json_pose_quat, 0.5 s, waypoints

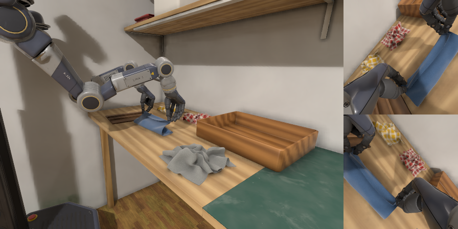R 586 -177 831, -21 -10 -97, 87 44 -23, 0, tips 15 42 124, 21 51 126, 4 50 125, -12 47 122, -28 49 109. L 540 29 823, -23 2 -97, -97 10 23, 0, tips 15 -37 126, 23 -51 125, 8 -49 126, -10 -43 56, -22 -42 51. Base. Camera 226 -893 1070, 44 86 -27, 89 -46 1
{"right": {"position": [0.586, -0.177, 0.831], "rotation": [0.063, -0.522, -0.845, 0.096], "gripper": 0.000, "thumb": [0.015, 0.042, 0.124], "index": [0.021, 0.051, 0.126], "middle": [0.004, 0.050, 0.125], "ring": [-0.012, 0.047, 0.122], "little": [-0.028, 0.049, 0.109]}, "left": {"position": [0.540, 0.029, 0.823], "rotation": [0.080, 0.667, -0.736, -0.086], "gripper": 0.000, "thumb": [0.015, -0.037, 0.126], "index": [0.023, -0.051, 0.125], "middle": [0.008, -0.049, 0.126], "ring": [-0.010, -0.043, 0.056], "little": [-0.022, -0.042, 0.051]}, "base": [0.000, 0.000, 0.000]}

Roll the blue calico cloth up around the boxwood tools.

{"right": {"position": [0.593, -0.176, 0.835], "rotation": [0.062, -0.522, -0.845, 0.100], "thumb": [0.017, 0.059, 0.117], "index": [0.020, 0.039, 0.121], "middle": [0.005, 0.045, 0.123], "ring": [-0.012, 0.048, 0.122], "little": [-0.028, 0.050, 0.109]}, "left": {"position": [0.550, 0.031, 0.829], "rotation": [0.083, 0.666, -0.736, -0.089], "thumb": [0.017, -0.061, 0.117], "index": [0.021, -0.042, 0.122], "middle": [0.006, -0.039, 0.121]}}
